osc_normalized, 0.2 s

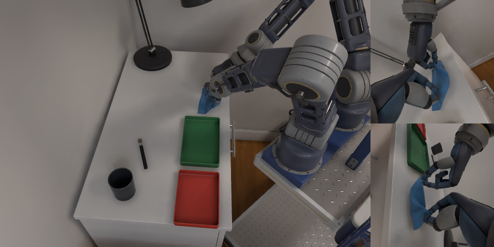R 577 152 47, 36 6 -93, 15 98 12, 0, tips 12 34 103, 14 47 104, 5 37 53, -8 36 47. L 520 218 47, 1 0 -100, -93 36 -1, 0, tips 13 -32 103, 14 -45 104, 5 -38 53, -8 -36 47. Camera 11 782 806, 50 -42 -76, -65 -76 0

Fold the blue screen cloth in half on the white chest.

[-0.004, -0.001, -0.006, 0.000, 0.000, 0.000, 0.99, 0.000, 0.000, 0.000, 0.000, 0.000, 0.000, 0.000, 0.000, 0.000, 0.000, 0.000, 0.000, -0.006, -0.001, -0.007, 0.000, 0.000, 0.000, 1.00, 0.000, 0.000, 0.000, 0.000, 0.000, 0.000, 0.000, 0.000, 0.000, 0.000, 0.000, 0.000]
